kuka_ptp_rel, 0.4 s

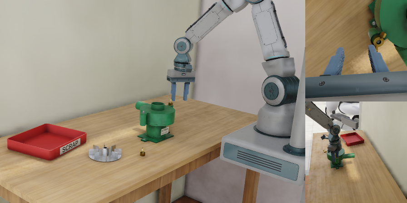R joints 17 20 30 120 -14 43 53, 470 64 148, 0 1 -100, 53 85 1, 44. Torso joints 485. Base. Camera -473 1437 574, 60 -76 -26, -77 -63 6

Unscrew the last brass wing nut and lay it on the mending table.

PTP_REL {A1 -3.78, A2 1.37, A3 0.57, A4 -2.13, A5 -0.72, A6 1.24, A7 9.27}
SET_base({forward 0.0, left 0.0, turn_left -0.05})
